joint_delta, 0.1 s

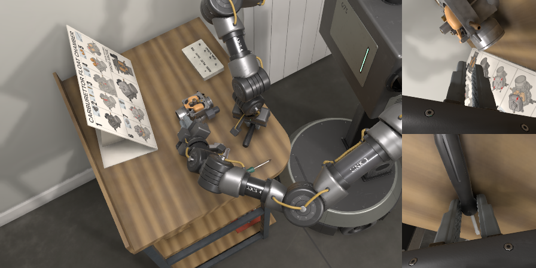R joints 99 -8 -121 100 -63 12 -36, 406 -18 795, -11 -14 -98, 79 -62 0, 22. L joints 61 18 -60 71 -48 16 85, 625 -46 890, 8 -93 -35, 73 30 -61, 10. Torso joints 671. Base. Camera 623 654 1989, -3 -50 -86, -96 26 -12

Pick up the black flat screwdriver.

R513504510510495510505478 L500500500501500500500501
